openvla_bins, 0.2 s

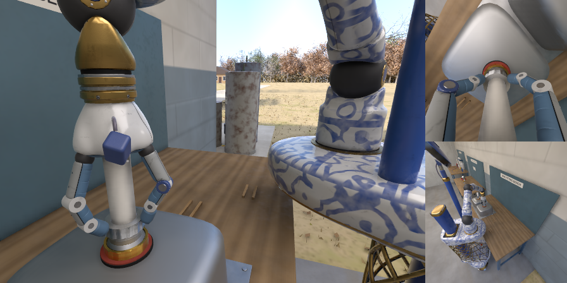R -119 96 299, 0 96 26, -100 -2 8, 45, tips 0 -30 146, 27 16 146, -26 14 146. Base. Camera 349, 0 -96 -27

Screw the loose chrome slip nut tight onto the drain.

127 128 128 129 210 150 55 128 128 128 128 128 128 128 128 128 128 128 128
